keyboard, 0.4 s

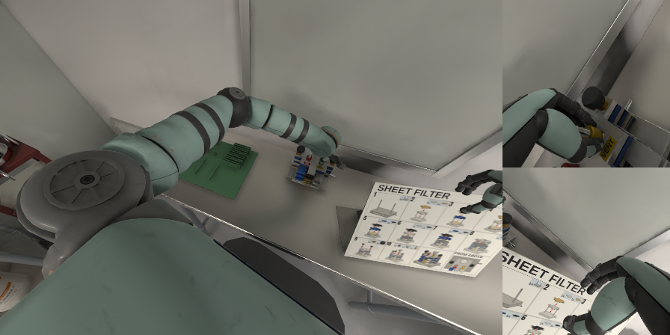R 468 338 162, 0 100 0, 53 0 85, 43, tips 12 12 104, 18 67 105, 3 67 106. L 288 531 421, 0 100 0, -65 0 -76, 13, tips 14 -24 104, 17 -50 105, 3 -50 104. Base. Head 33 54. Camera 674, 0 81 59, 100 0 0

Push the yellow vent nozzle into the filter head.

L> z3 thumb -1 19 6 index 1 -12 4 middle 0 -8 2
